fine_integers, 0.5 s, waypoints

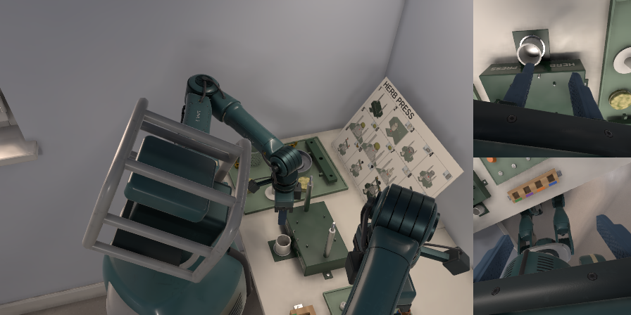R 327 -132 511, 0 0 -100, 0 -100 0, 110. L 280 319 124, 1 0 -100, 11 99 0, 46. Base. Camera 121 -436 1151, 3 69 -73, 100 -6 -1
32678,-13227,51140,-31409,-2,5,11000,27950,31868,12436,1664,31270,-56,4646,0,0,0

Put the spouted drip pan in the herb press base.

32661,-13203,51154,-31415,-2,-4,11000,29300,52177,12113,-2472,31189,-65,4007,-26,3,1
